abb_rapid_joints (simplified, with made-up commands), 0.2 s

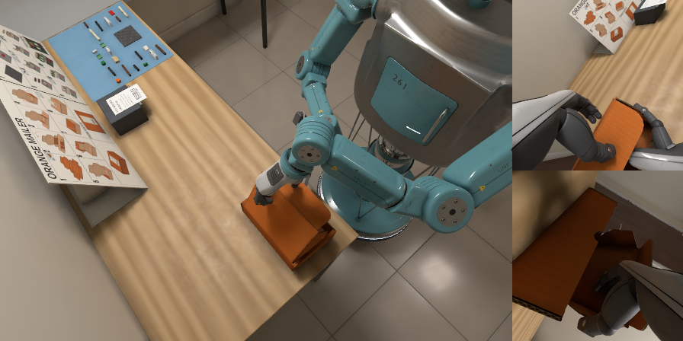R joints 22 19 -51 113 -46 -50 -9, 538 -82 111, 88 -42 -23, 46 87 17, 56, tips 16 9 124, 21 75 125, 4 85 125. L joints 77 -1 -54 77 42 -100 38, 539 -36 186, -24 8 -97, -91 32 25, 52, tips 15 -14 124, 21 -80 126, 4 -81 125. Torso joints 284. Base. Camera 742 183 892, -24 -38 -89, -77 63 -6
T_ROB_R: MoveAbsJ [21.9,18.8,-50.6,113.0,-45.8,-49.5,-9.5], v10, fine, tool0;
T_ROB_R: g_MoveTo 56.1;
T_ROB_R: Set_thumb [16.0,9.0,123.8];
T_ROB_R: Set_index [20.7,75.3,125.5];
T_ROB_R: Set_middle [4.3,85.0,124.9];
T_ROB_L: MoveAbsJ [76.7,-1.1,-53.7,77.1,41.8,-100.3,38.4], v10, fine, tool0;
T_ROB_L: g_MoveTo 51.7;
T_ROB_L: Set_thumb [15.4,-13.5,124.3];
T_ROB_L: Set_index [20.9,-79.9,125.7];
T_ROB_L: Set_middle [4.4,-80.7,125.3];
Set_torso [284.2];
Set_base [0.0,0.0,0.0];

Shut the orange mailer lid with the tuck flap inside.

T_ROB_R: MoveAbsJ [21.9,18.7,-50.6,113.0,-45.8,-49.6,-9.5], v10, fine, tool0;
T_ROB_R: g_MoveTo 54.8;
T_ROB_R: Set_thumb [15.4,11.1,124.3];
T_ROB_R: Set_index [21.2,77.5,125.1];
T_ROB_R: Set_middle [4.3,81.3,125.4];
T_ROB_L: MoveAbsJ [76.6,-1.1,-53.8,77.1,41.7,-100.2,38.5], v10, fine, tool0;
T_ROB_L: g_MoveTo 50.7;
T_ROB_L: Set_thumb [15.9,-14.1,124.4];
T_ROB_L: Set_index [20.8,-79.9,125.7];
T_ROB_L: Set_middle [4.4,-80.6,125.3];
Set_base [0.1,0.0,0.0];
